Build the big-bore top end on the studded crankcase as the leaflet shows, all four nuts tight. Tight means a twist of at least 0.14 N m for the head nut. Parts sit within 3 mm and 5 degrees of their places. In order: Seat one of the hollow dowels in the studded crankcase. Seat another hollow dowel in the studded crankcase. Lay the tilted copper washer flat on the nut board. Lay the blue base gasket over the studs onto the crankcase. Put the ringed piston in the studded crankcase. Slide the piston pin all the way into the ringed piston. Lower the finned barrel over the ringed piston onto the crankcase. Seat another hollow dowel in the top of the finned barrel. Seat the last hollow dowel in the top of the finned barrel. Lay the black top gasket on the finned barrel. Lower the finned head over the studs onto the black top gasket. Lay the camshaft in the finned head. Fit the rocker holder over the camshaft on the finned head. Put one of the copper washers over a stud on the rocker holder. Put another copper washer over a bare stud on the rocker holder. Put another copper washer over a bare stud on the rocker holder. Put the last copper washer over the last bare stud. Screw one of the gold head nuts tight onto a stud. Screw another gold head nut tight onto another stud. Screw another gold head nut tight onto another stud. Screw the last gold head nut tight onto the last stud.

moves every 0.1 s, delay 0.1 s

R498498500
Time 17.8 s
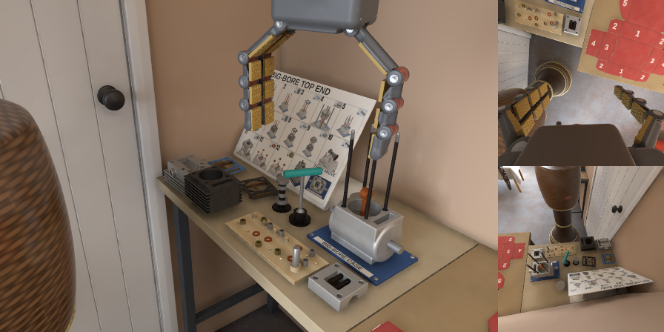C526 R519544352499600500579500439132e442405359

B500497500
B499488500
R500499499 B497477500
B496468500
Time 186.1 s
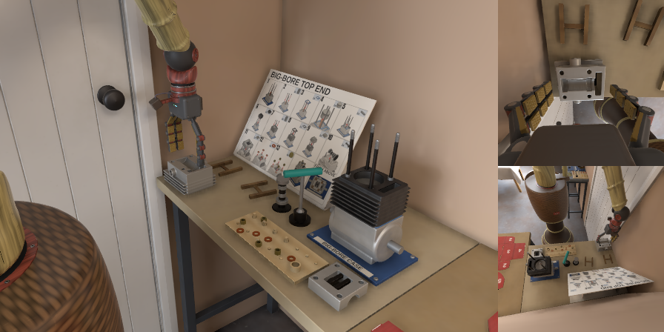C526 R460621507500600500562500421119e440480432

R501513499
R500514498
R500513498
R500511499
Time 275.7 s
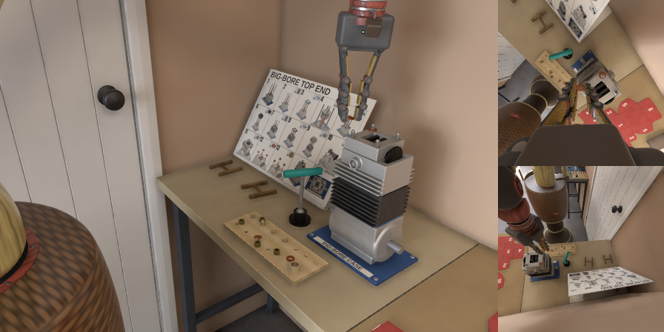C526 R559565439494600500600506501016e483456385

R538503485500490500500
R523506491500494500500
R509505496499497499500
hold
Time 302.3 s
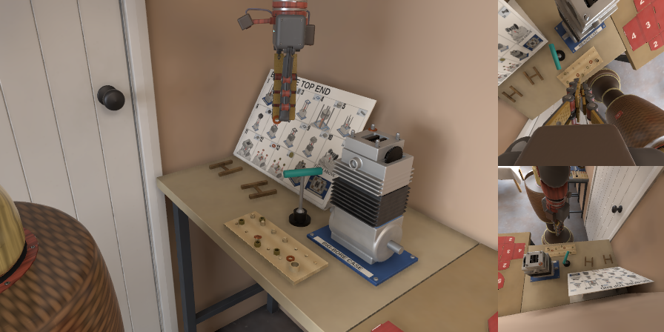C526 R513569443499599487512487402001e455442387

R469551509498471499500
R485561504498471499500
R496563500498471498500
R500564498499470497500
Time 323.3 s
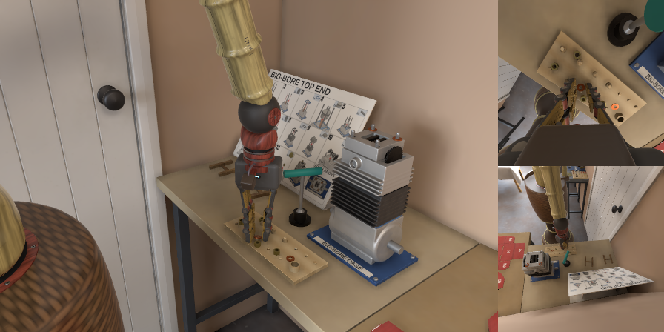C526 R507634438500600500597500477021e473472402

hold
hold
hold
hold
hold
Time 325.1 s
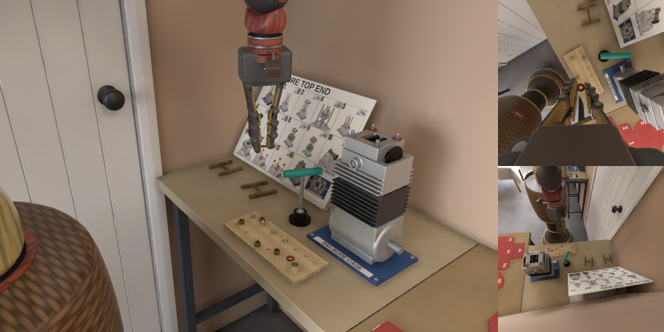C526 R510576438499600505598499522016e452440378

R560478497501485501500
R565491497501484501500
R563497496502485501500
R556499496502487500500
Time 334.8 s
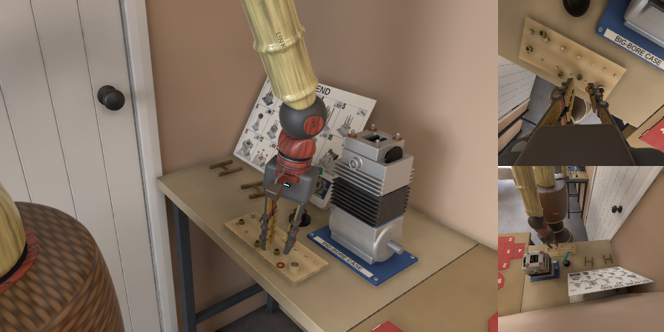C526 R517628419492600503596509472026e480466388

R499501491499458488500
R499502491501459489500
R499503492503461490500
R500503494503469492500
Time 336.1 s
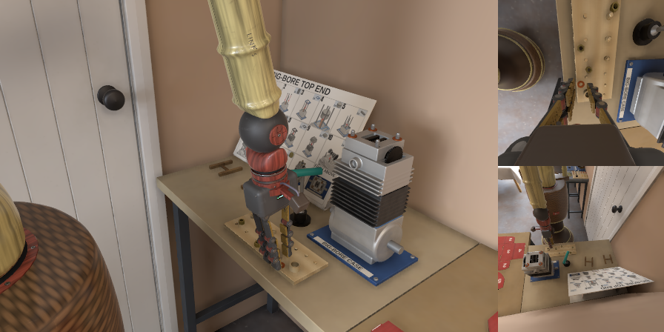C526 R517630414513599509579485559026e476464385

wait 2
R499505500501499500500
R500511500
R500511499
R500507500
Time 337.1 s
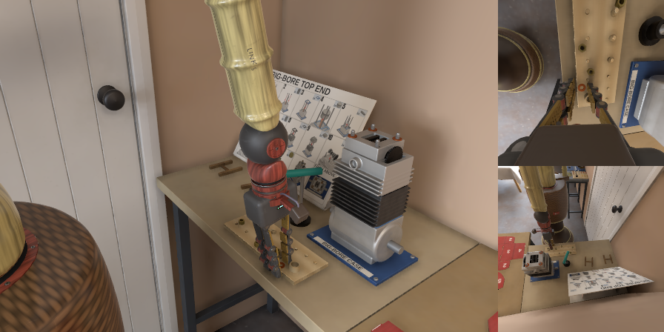C526 R517635414513599510579484559026e479468386

hold
R497500498
R497500498500500501489
hold
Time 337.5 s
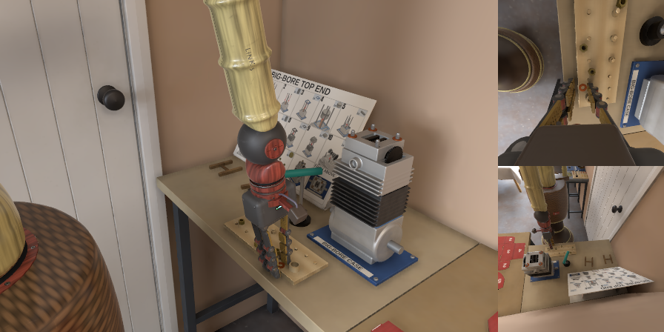C526 R517635413513599510579484559026e478468386

Re509501508
hold
R499501499
R499501498500500500497
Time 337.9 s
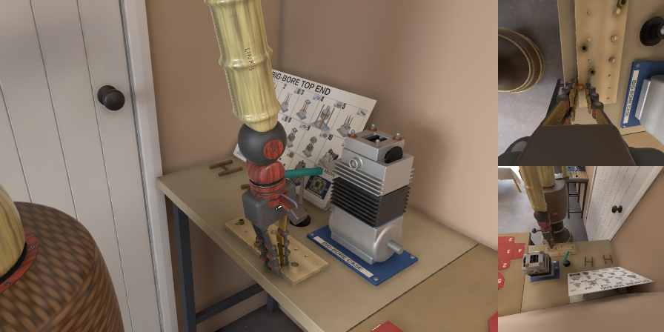C526 R516635413513599510579484559016e479468387

hold
hold
R499499499499500501496
R499497499499500501509
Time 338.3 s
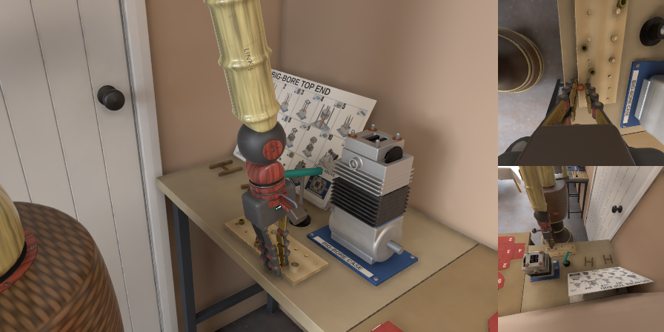C526 R516635413513599510579484560016e479468387

R499495499500500500500
R500492500
R499491502
R499492506
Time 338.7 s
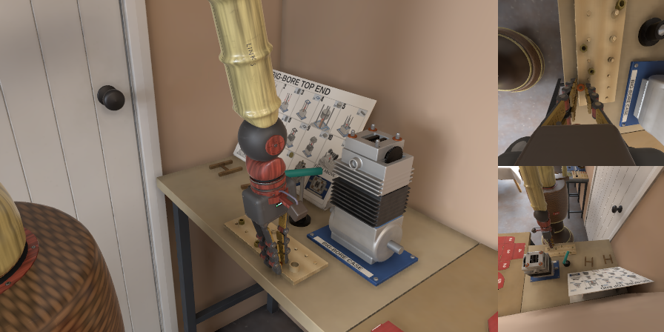C526 R516633414513599509579484560016e479466387

R499494512
R499495517
R499498518
R499500517
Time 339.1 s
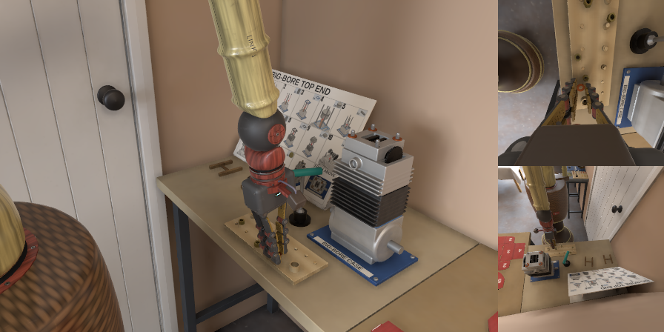C526 R516632420513599509579485560016e477466390

R499500511
R499500506
R499501502
hold
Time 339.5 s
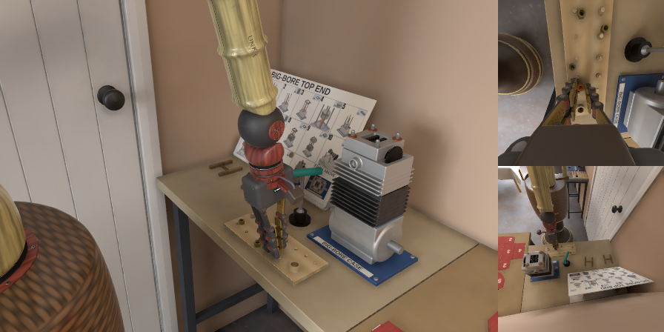C526 R516632424513599509579484560016e477466392

R499500499
R500499499500500500510
R500499499500500500508
hold
hold
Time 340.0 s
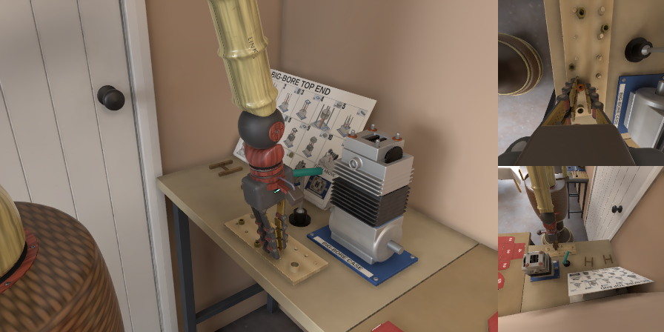C526 R516633424513599509579484560018e477467392

hold
hold
hold
hold
R499499500497500504500
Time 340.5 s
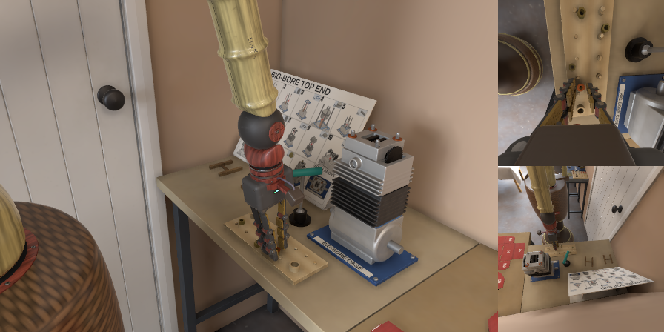C526 R516633424513599509579484560024e477467392

R499499501495500508500
R501499502494500508500
R501499500494500507500
R500499500497500504500
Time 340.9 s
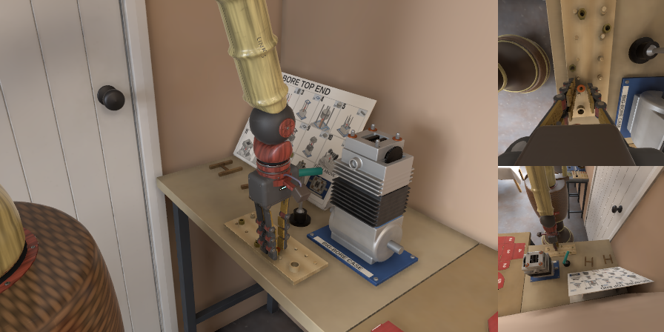C526 R516633425503600502580497560024e480469395

R499499499
R499498499500500500500
R500498499500500500490
R500498500
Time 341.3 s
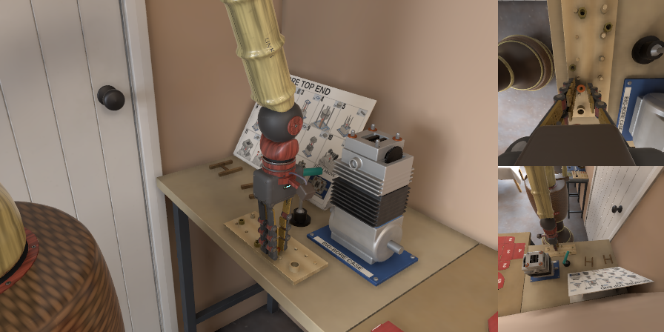C526 R516633424500600500580500560024e480470395

hold
hold
hold
hold
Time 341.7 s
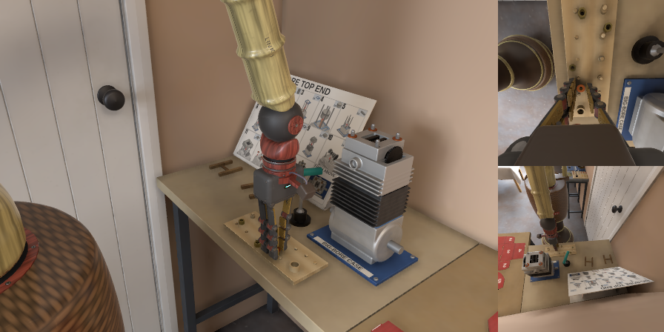C526 R517633425500600500580500560017e480470395

hold
hold
R499487499
R499474499500498500500
R500459499499492499500
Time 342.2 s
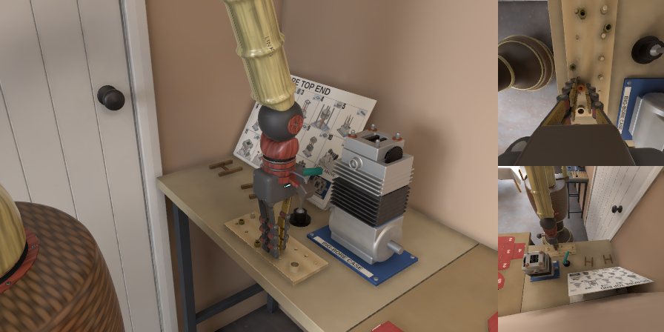C526 R516632424500600500580500560016e479468394

R499450498497486498500
R499441500497482497500
R499437500497480497500
R499435499497479497500
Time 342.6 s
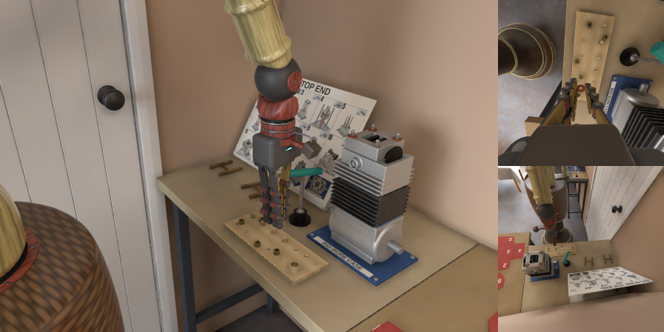C526 R517611424503600498567499574016e469454388

R501435499497479497500
R506436499497479497500
R514439499497479496500
R529448500498479496500
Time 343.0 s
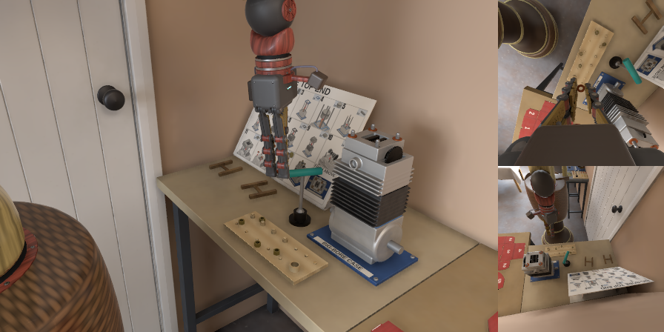C526 R518584424510599496541499591016e455440378

R544460500498479496500
R557477499498480496500
R562490498499480496500
R560496498500481496500
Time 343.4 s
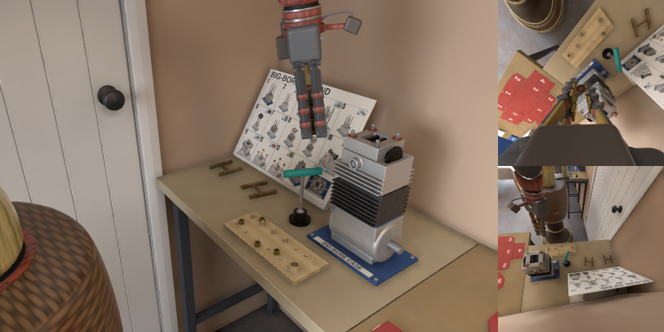C526 R539566425517599499508500600016e459438374

R553498498500483496500
R538503499501487496500
R523507499501491497500
R509505499
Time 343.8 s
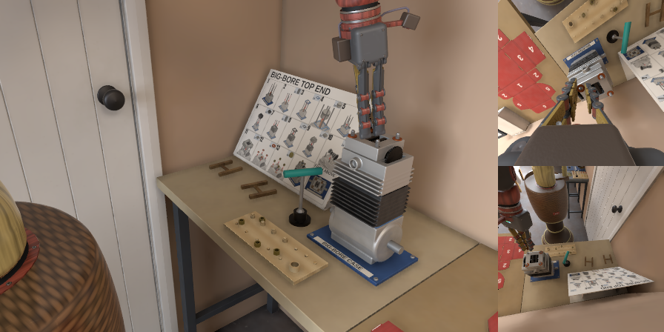C526 R559567424521598504485500599016e469443375

R501500500500499498500
hold
hold
hold
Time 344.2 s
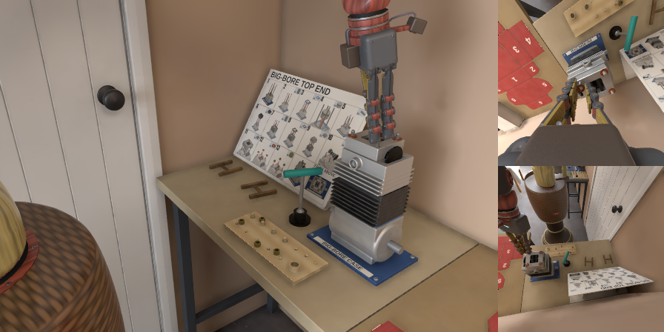C526 R561568424522597504482500598016e469444375

hold
R499501499
R498503498
R498503498
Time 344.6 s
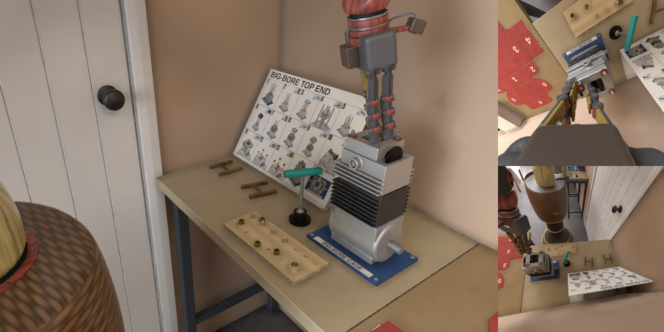C526 R561569424522597504483500598016e469444375

hold
R499499500
hold
hold
hold
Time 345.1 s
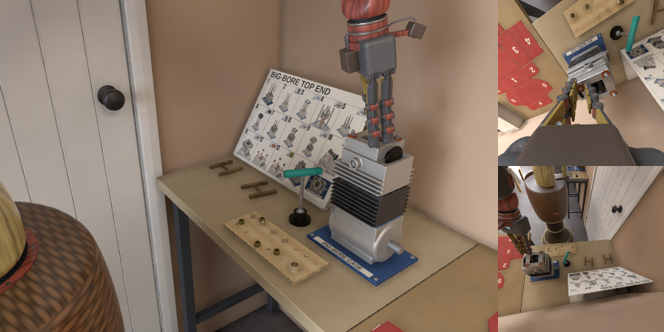C526 R561570424522597504483500598016e470444375

R498498500
hold
R498498500
hold
R499499500
hold
R500499500500500502500
R500498500499500504500
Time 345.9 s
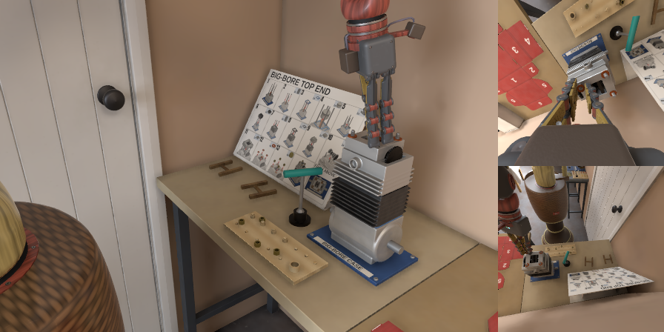C526 R561570424522597504483500598016e470444375

R500499500499500505500
R500499500499500505500
R499500500499500504500
R499499500500500502500
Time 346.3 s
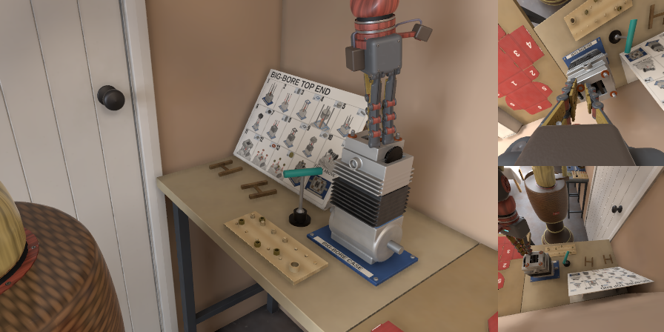C526 R561571424515599503483500599016e473446377

R498499499500500501500
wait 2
R498499500
R498499500500500500508
hold
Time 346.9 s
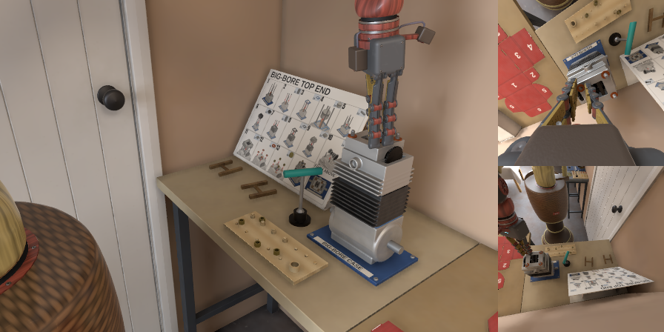C526 R561571424513599502483500598016e474447377

hold
hold
hold
hold
hold
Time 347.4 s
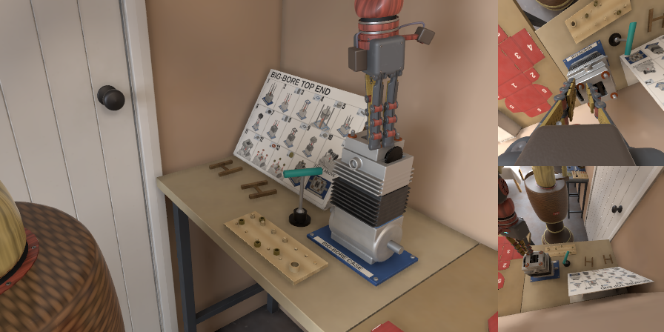C526 R561571424513599502483500598024e474447377

hold
R494489500500501500497
R485481501500503500500
R466484504500509501500
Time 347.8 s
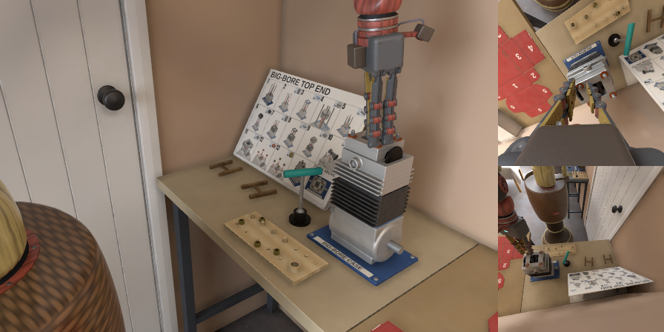C526 R560569424513599502484500599024e473446377

R447493507500516502500
R436498508500519502500
R433500508500521503500
R433505508500522504500
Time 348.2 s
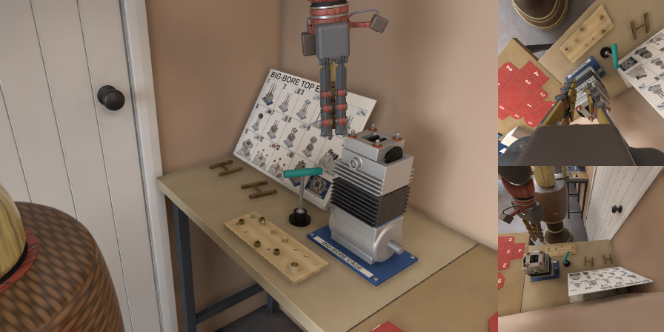C526 R537566427511599499508500600021e461439375

R436512508501521504500
R445528507501521503500
R457545505501522503500
R475559503501522504500
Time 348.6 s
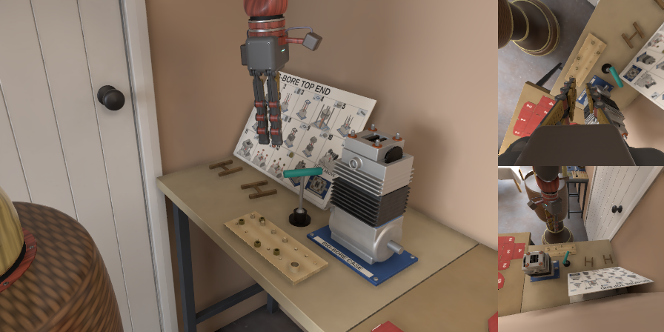C526 R509578431507600497543500590021e451438378

R490565501502521504500
R497567499502521503500
R499566497502521502500
R500563498503520501500
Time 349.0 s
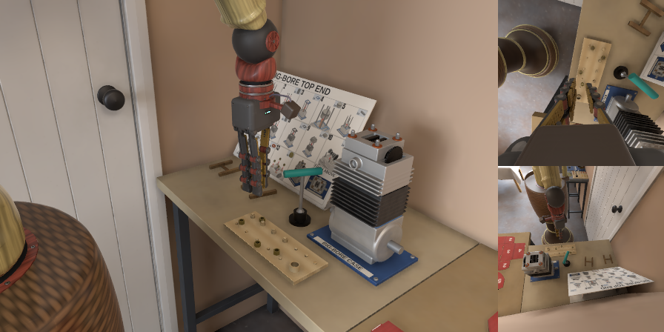C526 R506603432502600497566501575021e460447387

R500558499503518501500
R500546499502512501500
R500532498501506500500
R500515499
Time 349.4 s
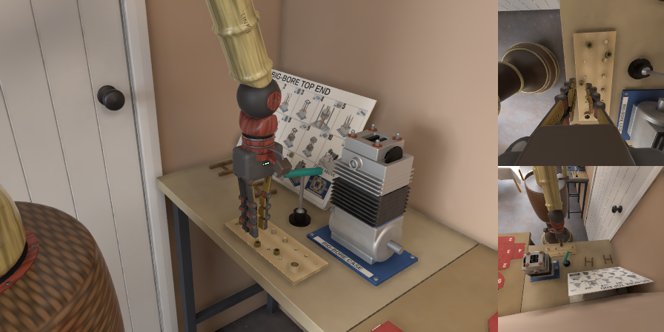C526 R506628432499600499582501558021e472465398

R500504499
hold
hold
Re507499505
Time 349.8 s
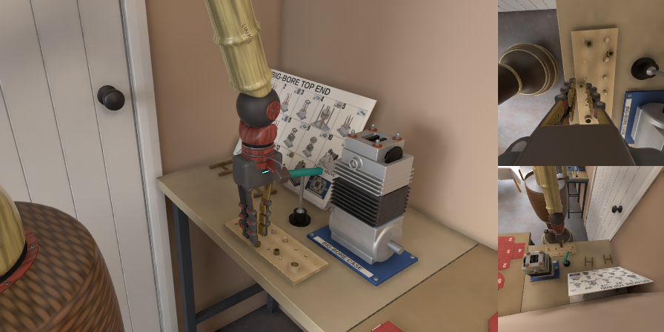C526 R506629431500600500582500557021e472466398

hold
R500501499500501500500
R500505498501503500500
R500509498501503500500
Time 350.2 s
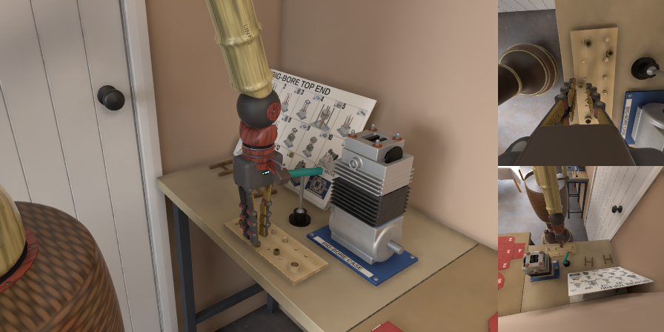C526 R507630432500600500583500557021e473466399

R500510499500502500500
R499508499
hold
hold
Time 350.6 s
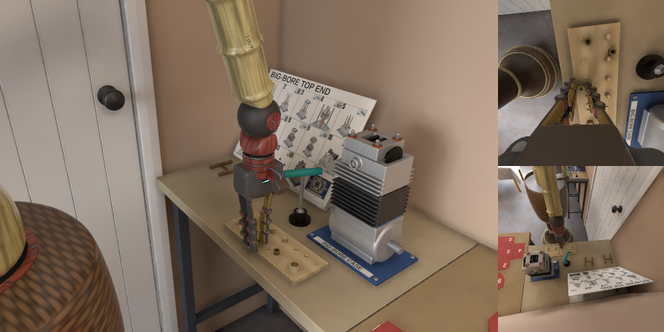C526 R507634431500600500584500554021e475469400

hold
R500498500500500500486
hold
hold
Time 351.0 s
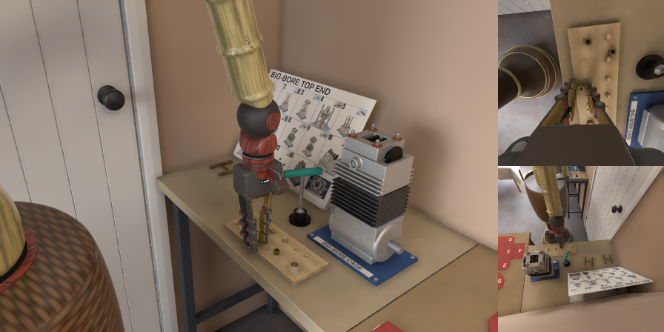C526 R507634431500600500584500554021e475469400

hold
hold
hold
hold
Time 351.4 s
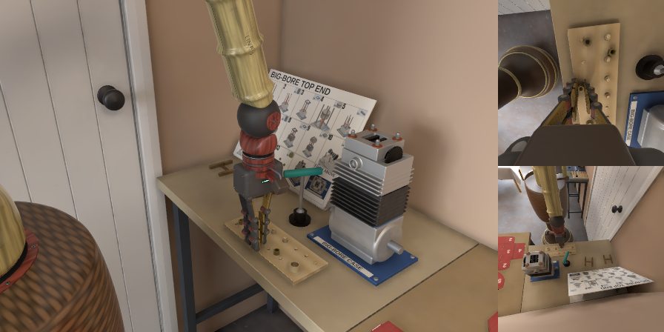C526 R507634431500600500584500554012e475469400

hold
hold
hold
R500487499
R500473499500498500500
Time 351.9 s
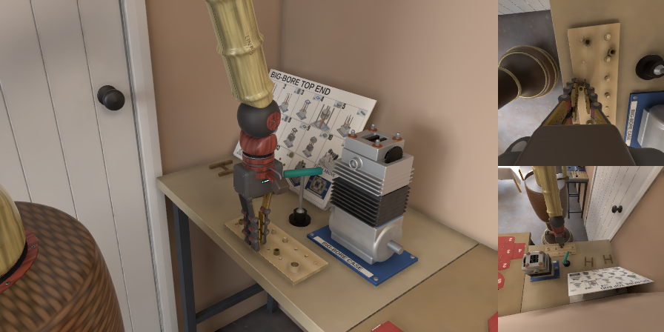C526 R507634431500600500584500554012e475469400

R499457499500491500500
R498446498500483500500
R500437499500478500500
R500434499499476501500
